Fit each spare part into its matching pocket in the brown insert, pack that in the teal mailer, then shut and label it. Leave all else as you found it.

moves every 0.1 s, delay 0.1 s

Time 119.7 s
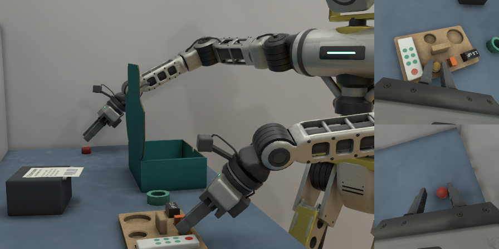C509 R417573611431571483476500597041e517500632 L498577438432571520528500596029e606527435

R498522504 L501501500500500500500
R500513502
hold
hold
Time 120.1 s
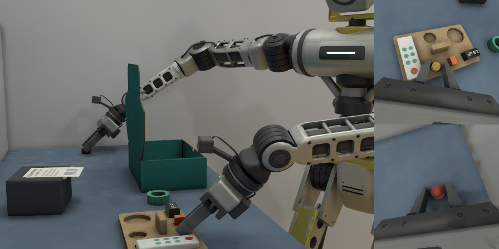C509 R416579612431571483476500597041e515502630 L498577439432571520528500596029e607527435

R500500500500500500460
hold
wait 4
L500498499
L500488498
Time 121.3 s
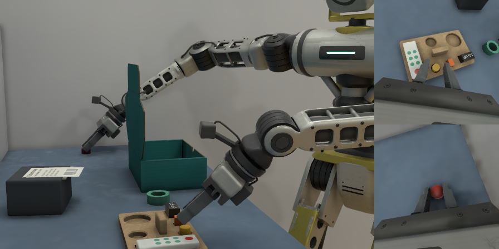C509 R416579612431571483476500597028e515502630 L500569436431571517525500597034e610523431

L512488482500494500500
L512488482500494500500
L513488481500494500504
L513489481500494500500
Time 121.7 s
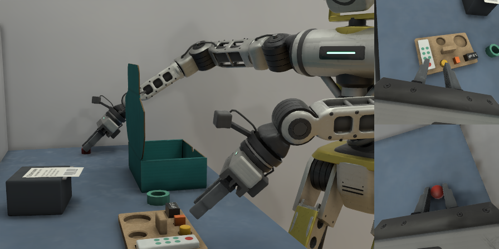C509 R416579612431571483476500597028e515502630 L505564428430571511516500599038e616520428

L512489481500494500500
L512489481500494500500
L512488481500494500500
L513488481500494500500
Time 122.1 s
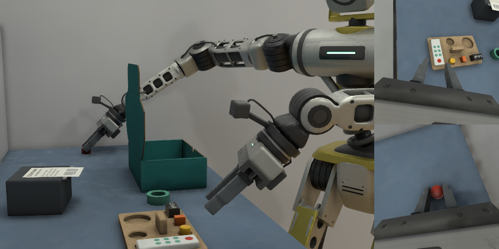C509 R416579612431571483476500597028e515502630 L511559419429570504506500600038e622517425

L513488481500494500503
L513488481500494500500
L512488482500495500500
L508492488500496500500
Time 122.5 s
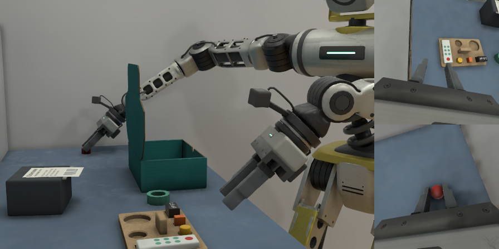C509 R416579612431571483476500597028e515502630 L517553411429570498497500600041e627514423

hold
hold
L500501500
hold
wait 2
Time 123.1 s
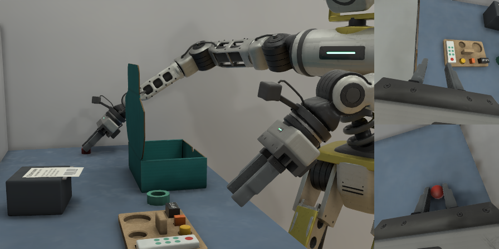C509 R416579612431571483476500597028e515502630 L517553410429570497496500600041e628514423

R499486497
R498473492500499499500
R496465479500498498500
R495464466501497497500
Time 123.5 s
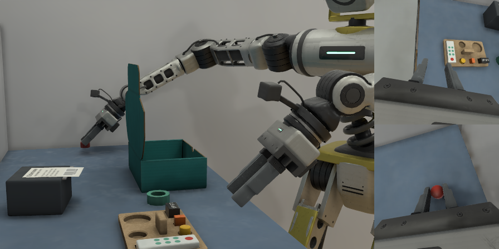C509 R415569608433572482474500597028e517500631 L517553410429570497496500600041e628514423

R494466460501497497500
R495468461501497497500
R496472465
R498476469500498498500
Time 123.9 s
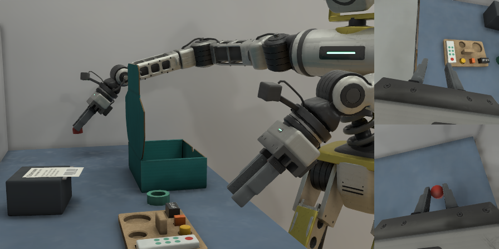C509 R413555590437575481471500596028e514501629 L517553410429570497496500600041e628514423

R499477469500498498500
R500476467501497498500
R501476466501497498500
R502477466501498498500
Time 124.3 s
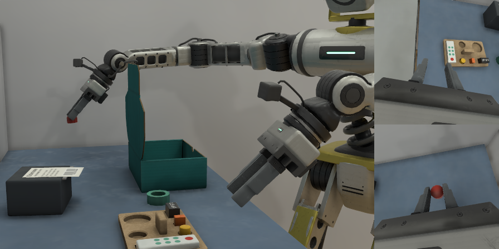C509 R413546578439577479467500594028e510502624 L517553410429570497496500600041e628514423

R502479468501498498500
R503481470500498498500
R504482470500499498500
R506482467501499498500
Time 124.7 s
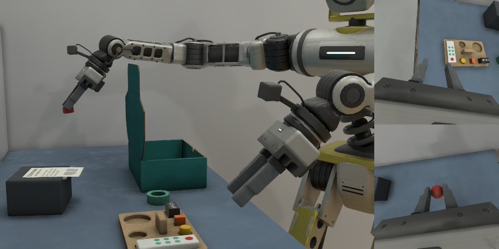C509 R415537565442579478465500594028e505502618 L517553410429570497496500600041e628514423

R507482465501498499500
R508483466500498499500
R508486469500499499500e490495483
R508487470500499499500e491494484
